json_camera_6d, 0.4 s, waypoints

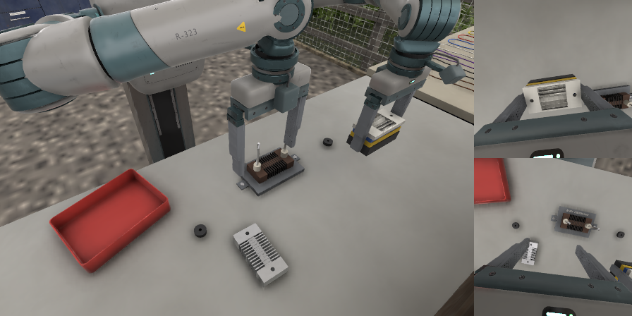R 56 -9 520, 1 72 69, 80 -42 42, 121. L 324 -52 630, 0 72 70, -84 38 -39, 110. Base. Camera 512, -1 -72 -70
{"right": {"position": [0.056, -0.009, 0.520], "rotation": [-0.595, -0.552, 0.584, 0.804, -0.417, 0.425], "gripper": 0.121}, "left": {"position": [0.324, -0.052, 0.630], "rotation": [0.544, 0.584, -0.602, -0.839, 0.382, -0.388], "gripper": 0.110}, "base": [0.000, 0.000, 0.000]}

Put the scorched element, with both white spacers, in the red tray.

{"right": {"position": [0.084, -0.067, 0.590], "rotation": [-0.555, -0.580, 0.597, 0.832, -0.388, 0.396], "gripper": 0.128}, "left": {"position": [0.374, -0.027, 0.660], "rotation": [0.545, 0.578, -0.607, -0.838, 0.386, -0.385], "gripper": 0.100}, "base": [0.000, 0.000, 0.000]}
